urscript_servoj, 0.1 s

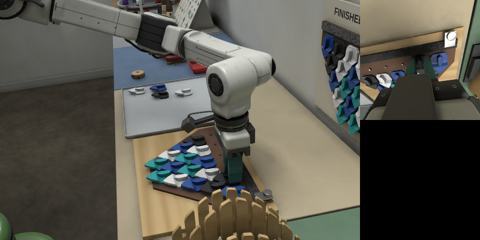R joints -2 68 83 70 -65 -89 -66, 810 -337 837, 0 0 -100, -1 -100 0, 23. Torso joints 435. Base. Camera 627 -957 1334, 11 87 -48, 98 -18 -10
servoj([-0.0398, 1.1905, 1.4454, 1.2293, -1.1424, -1.5487, -1.1543])
rq_move(193)
set_torso([0.435])
set_base([0.000, 0.000, 0.0000])

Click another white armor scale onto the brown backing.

servoj([-0.0518, 1.1989, 1.4404, 1.2530, -1.1485, -1.5647, -1.1598])
rq_move(192)
